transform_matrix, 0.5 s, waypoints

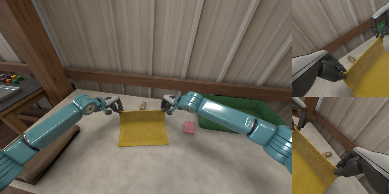R 615 -120 130, 18 20 -96, 95 23 23, 0, tips 16 40 126, 21 54 126, 4 48 125. L 614 127 130, 14 -30 -94, -93 27 -23, 0, tips 15 -37 126, 23 -51 126, 4 -51 126. Base. Head -2 38. Camera 151 -3 585, 79 -3 -62, -3 -100 0
right matrix: -0.264 0.947 0.183 0.615 0.953 0.226 0.202 -0.120 0.150 0.228 -0.962 0.130; gripper: 0.000; thumb: 0.016 0.040 0.126; index: 0.021 0.054 0.126; middle: 0.004 0.048 0.125
left matrix: -0.326 -0.934 0.145 0.614 -0.915 0.273 -0.298 0.127 0.239 -0.230 -0.943 0.130; gripper: 0.000; thumb: 0.015 -0.037 0.126; index: 0.023 -0.051 0.126; middle: 0.004 -0.051 0.126
base: 0.000 0.000 0.000
head: -0.033 0.664

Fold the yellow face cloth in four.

right matrix: -0.324 0.901 0.287 0.579 0.939 0.269 0.217 -0.120 0.118 0.340 -0.933 0.113; thumb: 0.016 0.055 0.120; index: 0.020 0.043 0.122; middle: 0.005 0.044 0.123
left matrix: -0.386 -0.886 0.256 0.576 -0.906 0.313 -0.284 0.126 0.171 -0.342 -0.924 0.113; thumb: 0.017 -0.053 0.120; index: 0.021 -0.042 0.122; middle: 0.004 -0.047 0.123
